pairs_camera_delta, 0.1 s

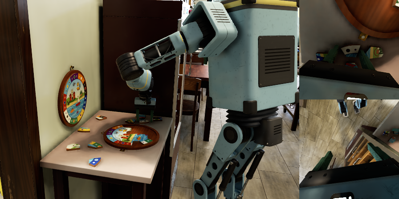R 360 -215 1538, -4 95 30, -85 13 -52, 110. L -28 111 1497, -4 95 30, -100 -5 3, 64. Base. Camera 569, 4 -95 -30

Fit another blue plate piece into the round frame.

R: position x=+0 y=+0 z=+0 | L: position x=+0 y=+0 z=+0 rotation rx=-0.4 ry=-0.1 rz=+0.3 grip=-15 | base forward=+0 left=+0 turn_left=+0.0
